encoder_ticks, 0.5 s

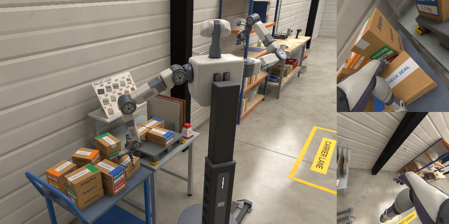R joints 92 72 -45 99 -99 103 -158, 489 -426 796, 0 0 -100, 100 0 0, 96, tips 15 -12 123, 21 106 124, 4 106 125, -13 107 122, -28 104 102. L joints 5 66 -81 79 -15 -42 139, 228 549 74, -11 6 -99, -71 -71 3, 96, tips 19 16 121, 21 -113 119, 4 -110 124, -13 -110 120, -28 -104 102. Torso joints 937. Base. Camera -1412 716 1202, 87 -26 -41, -28 -96 -1
3099,2863,1537,3175,927,3222,253,96,15,-12,123,21,106,124,4,106,125,-13,107,122,-28,104,102,2109,2797,1123,2952,1879,1565,3631,96,19,16,121,21,-113,119,4,-110,124,-13,-110,120,-28,-104,102,937,0,0,2048

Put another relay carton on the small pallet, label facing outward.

3097,2866,1537,3174,928,3219,251,96,15,-12,123,21,106,124,4,106,125,-13,107,122,-28,104,102,2136,2887,1179,3191,2112,1348,3603,96,10,-7,124,21,-92,125,5,-93,126,-12,-102,122,-28,-104,103,937,0,0,2048
